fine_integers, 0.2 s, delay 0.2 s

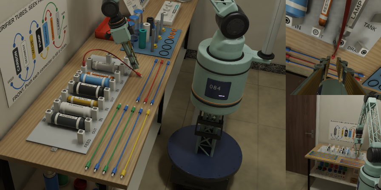R 188 -448 83, -10 36 -93, -96 -27 0, 24. Base. Camera 1765 -29 1075, -79 -18 -59, -26 96 5
18752,-44844,8310,-22917,17400,4483,2367,0,0,0

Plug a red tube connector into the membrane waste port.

18423,-43249,4258,-22772,17966,4037,2365,-1,-1,0
